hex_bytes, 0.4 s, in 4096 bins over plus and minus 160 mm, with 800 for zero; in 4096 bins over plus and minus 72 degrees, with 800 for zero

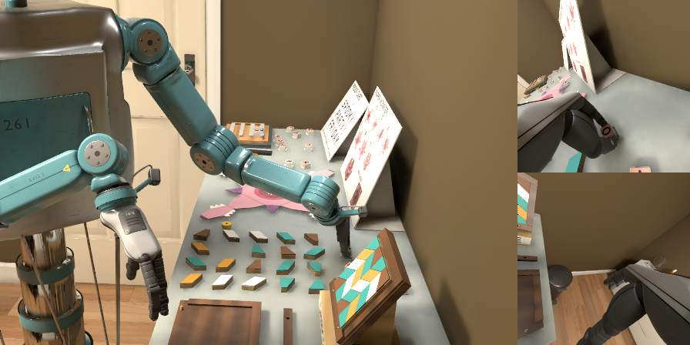R -168 536 798, 0 100 0, 54 0 -84, 96, tips 15 -12 123, 21 106 124, 4 106 125. L 232 714 1259, 25 97 -5, -20 0 -98, 8, tips 15 -30 124, 15 -64 125, 7 -43 71. Base. Camera 733, 1 38 93, 100 -3 0

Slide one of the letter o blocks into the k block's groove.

80080080080080080000080080080080080080080080080084A7DE5E07FD80280EFFF8037F08058008158058017F87D1800800800
